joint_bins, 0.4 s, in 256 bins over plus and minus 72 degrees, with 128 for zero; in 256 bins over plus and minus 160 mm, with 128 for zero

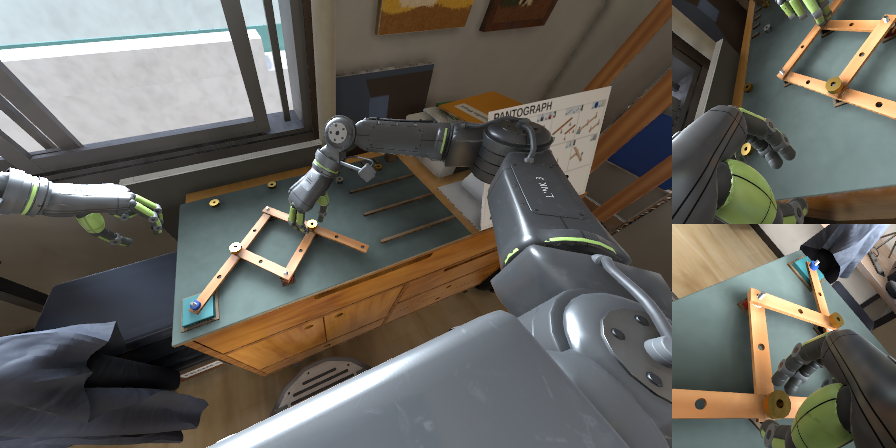R joints 88 41 -94 92 121 -66 -64, 449 -103 60, 0 0 -100, -28 96 0, 32, tips 15 23 124, 23 70 125, 6 71 125, -10 40 66, -22 39 59. L joints 93 62 -88 95 115 -65 -41, 488 243 133, 0 0 -100, -34 94 0, 36, tips 14 -22 124, 23 -73 126, 6 -72 125, -10 -40 66, -21 -39 60. Torso joints 357. Base. Head -21 51. Camera 93 -28 500, 58 -23 -78, -36 -93 0

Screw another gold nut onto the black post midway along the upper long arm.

130 103 127 98 134 80 60 85 128 128 128 128 128 128 128 128 128 128 128 128 128 128 128 129 128 128 128 128 127 129 95 128 128 128 128 128 128 128 128 128 128 128 128 128 128 128 126 128 128 128 128 128
